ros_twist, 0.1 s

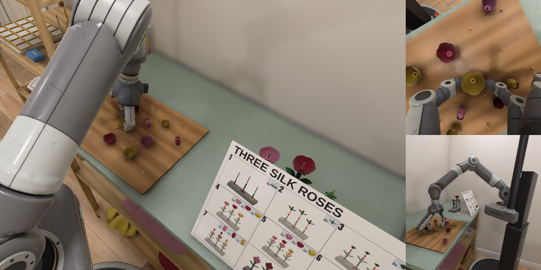R 346 488 43, -21 3 -98, 10 99 1, 53, tips 0 -39 176, 30 124 157, 0 36 178, -30 124 157. Camera 268 -271 764, 31 60 -74, 91 -42 3

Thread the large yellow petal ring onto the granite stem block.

twist: {linear: {x: 0.000, y: 0.000, z: 0.000}, angular: {x: 0.00, y: 0.00, z: 0.00}}
gripper: {position: 0.035}
thumb: {thumb_x: 0.000, thumb_y: 0.029, thumb_z: -0.001}
index: {index_x: 0.000, index_y: -0.031, index_z: 0.031}
middle: {middle_x: 0.000, middle_y: -0.034, middle_z: -0.003}
ring: {ring_x: 0.000, ring_y: -0.022, ring_z: 0.012}
